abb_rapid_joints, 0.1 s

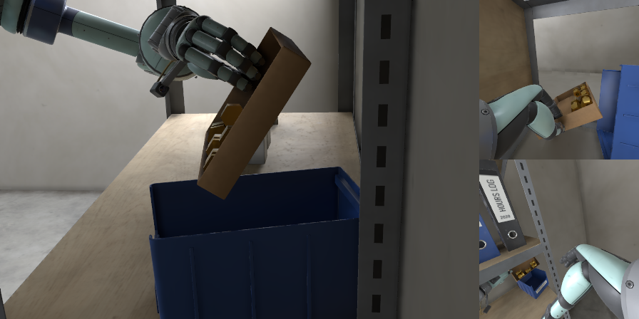R joints 95 48 -51 141 -113 86 -62, 424 -61 1345, 26 70 -66, 96 -23 14, 96, tips 15 -12 123, 21 106 124, 4 106 125, -13 107 122. L joints 43 57 -36 103 19 -25 -1, 705 334 1180, 88 26 -40, -45 72 -52, 0, tips 13 -39 124, 20 -51 124, 3 -55 125, -13 -61 123. Torso joints 484. Camera 1270 -99 1335, -76 56 -33, 61 79 -5
T_ROB_R: MoveAbsJ [95.0,47.7,-51.1,140.9,-112.9,86.4,-61.8], vmax, fine, tool0;
T_ROB_R: g_MoveTo 96.0;
T_ROB_R: Set_thumb [14.9,-12.0,123.1];
T_ROB_R: Set_index [21.1,105.6,124.2];
T_ROB_R: Set_middle [3.9,106.3,125.3];
T_ROB_R: Set_ring [-12.6,106.7,121.6];
T_ROB_L: MoveAbsJ [43.4,56.8,-36.1,103.5,18.5,-24.7,-0.9], vmax, fine, tool0;
T_ROB_L: g_MoveTo 0.0;
T_ROB_L: Set_thumb [12.5,-38.8,123.5];
T_ROB_L: Set_index [19.8,-51.1,124.2];
T_ROB_L: Set_middle [3.2,-55.0,125.5];
T_ROB_L: Set_ring [-12.8,-60.7,123.0];
Set_torso [483.9];

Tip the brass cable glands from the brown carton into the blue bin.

T_ROB_R: MoveAbsJ [95.0,47.7,-51.0,141.0,-112.8,86.4,-61.7], vmax, fine, tool0;
T_ROB_L: MoveAbsJ [42.9,56.4,-35.3,103.4,18.1,-24.2,-0.3], vmax, fine, tool0;
T_ROB_L: Set_thumb [22.5,-69.8,108.5];
T_ROB_L: Set_index [19.8,-38.1,119.2];
T_ROB_L: Set_middle [4.4,-44.6,119.7];
T_ROB_L: Set_ring [-11.6,-49.1,118.1];
